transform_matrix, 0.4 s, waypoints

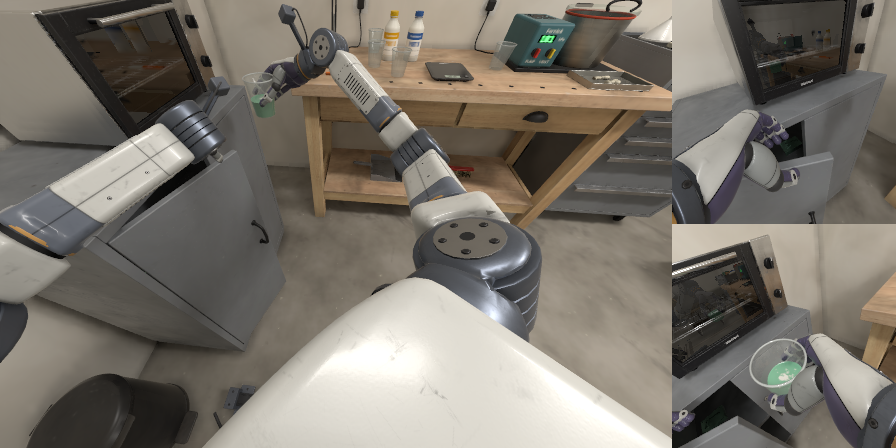R 698 -409 971, 32 72 -62, 92 -40 0, 56, tips 15 14 124, 21 85 125, 4 85 125, -13 83 122, -28 82 109. L 659 -202 910, 38 -39 -84, -89 -39 -22, 48, tips 15 -15 124, 21 -78 125, 4 -78 125, -12 -79 122, -27 -81 109. Base. Camera 102 -57 1218, 43 -48 -77, -74 -67 0
right matrix: 0.250 0.915 0.315 0.698 0.572 -0.402 0.715 -0.409 0.781 0.001 -0.624 0.971; gripper: 0.056; thumb: 0.015 0.014 0.124; index: 0.021 0.085 0.125; middle: 0.004 0.085 0.125; ring: -0.013 0.083 0.122; little: -0.028 0.082 0.109
left matrix: 0.238 -0.893 0.383 0.659 -0.832 -0.390 -0.394 -0.202 0.501 -0.225 -0.836 0.910; gripper: 0.048; thumb: 0.015 -0.015 0.124; index: 0.021 -0.078 0.125; middle: 0.004 -0.078 0.125; ring: -0.012 -0.079 0.122; little: -0.027 -0.081 0.109
base: 0.000 0.000 0.000

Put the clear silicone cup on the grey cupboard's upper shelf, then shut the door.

right matrix: 0.250 0.915 0.316 0.698 0.572 -0.403 0.715 -0.409 0.781 0.001 -0.624 0.971; gripper: 0.041; thumb: 0.016 0.027 0.122; index: 0.021 0.077 0.125; middle: 0.004 0.082 0.124; ring: -0.012 0.081 0.122
left matrix: 0.245 -0.889 0.386 0.660 -0.830 -0.398 -0.391 -0.201 0.501 -0.225 -0.836 0.858; gripper: 0.038; thumb: 0.015 -0.020 0.124; index: 0.021 -0.073 0.125; middle: 0.004 -0.074 0.125; ring: -0.012 -0.074 0.122; little: -0.027 -0.075 0.109
